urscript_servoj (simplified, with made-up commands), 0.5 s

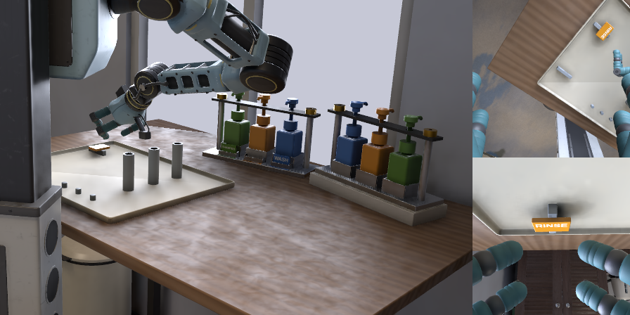R joints 45 48 -78 110 -140 33 109, 475 -40 72, 45 58 -68, -79 61 0, 38, tips 19 -28 112, 19 27 112, -19 28 112, -19 -27 112. L joints 113 38 -95 96 -71 97 -32, 472 145 352, 0 0 -100, 0 -100 0, 112, tips 19 66 131, 19 -66 131, -19 -66 131, -19 66 131. Torso joints 747. Base. Camera -1075 -464 478, 96 7 -28, 9 -99 6
right: servoj([0.7782, 0.8336, -1.3696, 1.9223, -2.4512, 0.5796, 1.9066])
right: rq_move(168)
right: set_thumb([0.019, -0.028, 0.112])
right: set_index([0.019, 0.027, 0.112])
right: set_middle([-0.019, 0.028, 0.112])
right: set_ring([-0.019, -0.027, 0.112])
left: servoj([1.9704, 0.6697, -1.6626, 1.6670, -1.2439, 1.6966, -0.5667])
left: rq_move(0)
left: set_thumb([0.019, 0.066, 0.131])
left: set_index([0.019, -0.066, 0.131])
left: set_middle([-0.019, -0.066, 0.131])
left: set_ring([-0.019, 0.066, 0.131])
set_torso([0.747])
set_base([0.000, 0.000, 0.0000])

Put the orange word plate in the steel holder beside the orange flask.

right: servoj([0.7767, 0.8339, -1.3691, 1.9225, -2.4539, 0.5775, 1.9071])
right: rq_move(35)
right: set_thumb([0.019, -0.060, 0.131])
right: set_index([0.019, 0.060, 0.131])
right: set_middle([-0.019, 0.060, 0.131])
right: set_ring([-0.019, -0.060, 0.131])
left: servoj([1.9706, 0.6699, -1.6625, 1.6679, -1.2440, 1.6966, -0.5659])
set_base([0.000, 0.000, 0.0003])
